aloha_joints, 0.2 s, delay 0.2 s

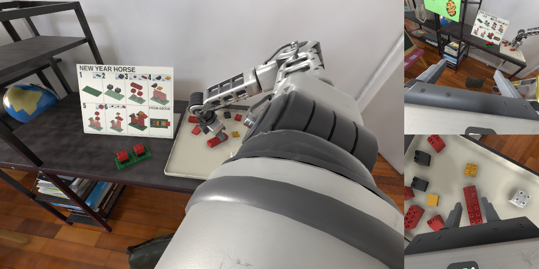R joints 17 89 -49 102 -120 79 139, 267 -561 48, -21 -42 -88, -90 44 0, 46. L joints -29 47 57 107 124 -88 122, 318 401 276, 53 -78 -34, -82 -57 4, 110. Torso joints 395. Base. Head -62 43. Camera 80 -73 524, 35 -65 -68, -88 -48 0
[-0.498, 0.829, 0.995, 1.872, 2.164, -1.530, 2.122, 1.00, 0.301, 1.554, -0.859, 1.787, -2.089, 1.383, 2.429, 0.42, 0.395, 0.000, 0.000, 0.000, -1.074, 0.744]

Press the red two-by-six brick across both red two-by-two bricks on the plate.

[-0.498, 0.829, 0.995, 1.872, 2.164, -1.530, 2.122, 1.00, 0.282, 1.493, -0.875, 1.732, -2.135, 1.355, 2.434, 0.42, 0.395, 0.000, 0.000, 0.000, -1.073, 0.744]
